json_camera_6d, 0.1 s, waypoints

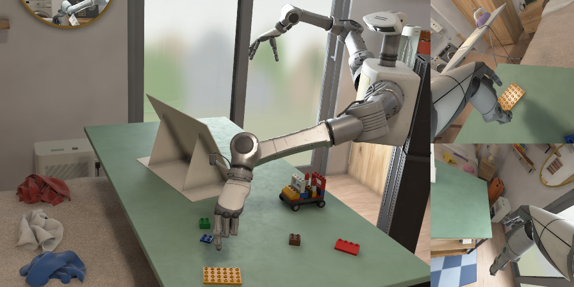R 234 -410 2366, -6 94 34, -99 -11 12, 104, tips 9 -10 133, 25 112 135, 6 113 135, -11 113 131. L 21 237 1256, -6 93 35, 28 -32 90, 45, tips 12 -9 132, 16 -93 134, 7 -47 81, -11 -43 71. Base. Camera 749, 6 -94 -34
{"right": {"position": [0.234, -0.410, 2.366], "rotation": [-0.151, 0.331, -0.931, -0.987, -0.106, 0.123], "gripper": 0.104, "thumb": [0.009, -0.010, 0.133], "index": [0.025, 0.112, 0.135], "middle": [0.006, 0.113, 0.135], "ring": [-0.011, 0.113, 0.131]}, "left": {"position": [0.021, 0.237, 1.256], "rotation": [-0.958, -0.154, 0.240, 0.279, -0.322, 0.905], "gripper": 0.045, "thumb": [0.012, -0.009, 0.132], "index": [0.016, -0.093, 0.134], "middle": [0.007, -0.047, 0.081], "ring": [-0.011, -0.043, 0.071]}, "base": [0.000, 0.000, 0.000]}

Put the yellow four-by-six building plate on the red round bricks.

{"right": {"position": [0.234, -0.410, 2.366], "rotation": [-0.150, 0.333, -0.931, -0.987, -0.105, 0.121], "gripper": 0.104, "thumb": [0.009, -0.010, 0.133], "index": [0.025, 0.112, 0.135], "middle": [0.007, 0.113, 0.135], "ring": [-0.011, 0.113, 0.131]}, "left": {"position": [0.024, 0.250, 1.244], "rotation": [-0.997, -0.071, 0.036, 0.058, -0.341, 0.938], "gripper": 0.045, "thumb": [0.012, -0.009, 0.132], "index": [0.016, -0.093, 0.134], "middle": [0.006, -0.047, 0.080], "ring": [-0.011, -0.044, 0.070]}, "base": [0.000, 0.001, -0.001]}
